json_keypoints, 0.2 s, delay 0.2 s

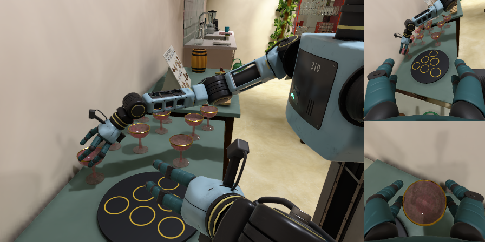R 727 -85 112, 69 28 -67, 37 -93 0, 81, tips 19 -48 131, 19 49 131, -19 50 131, -19 -50 131. L 378 246 274, 32 -86 -40, -91 -17 -38, 112, tips 19 66 131, 19 -66 131, -19 -66 131, -19 66 131. Base. Camera 377 568 544, 6 -90 -42, -100 -7 2
{"right": {"points": [643.6, -118.7, 191.6, 708.0, -38.7, 111.7, 745.3, -132.1, 111.6], "thumb": [18.6, -48.2, 130.8], "index": [18.6, 48.6, 131.0], "middle": [-18.6, 49.6, 131.0], "ring": [-18.6, -49.5, 131.0]}, "left": {"points": [339.0, 348.6, 322.2, 317.7, 234.6, 249.4, 437.7, 256.5, 299.2], "thumb": [18.6, 66.1, 131.0], "index": [18.6, -66.1, 131.0], "middle": [-18.6, -66.1, 131.0], "ring": [-18.6, 66.1, 131.0]}, "base": [0.0, 0.0, 0.000]}

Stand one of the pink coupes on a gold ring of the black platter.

{"right": {"points": [643.4, -118.2, 194.8, 711.2, -46.7, 114.9, 741.7, -123.1, 114.8], "thumb": [18.5, -46.4, 130.6], "index": [18.6, 46.7, 130.9], "middle": [-18.6, 46.0, 130.4], "ring": [-18.6, -46.0, 130.4]}, "left": {"points": [338.9, 348.5, 322.3, 317.7, 234.6, 249.4, 437.6, 256.5, 299.2]}, "base": [0.0, -0.1, 0.000]}
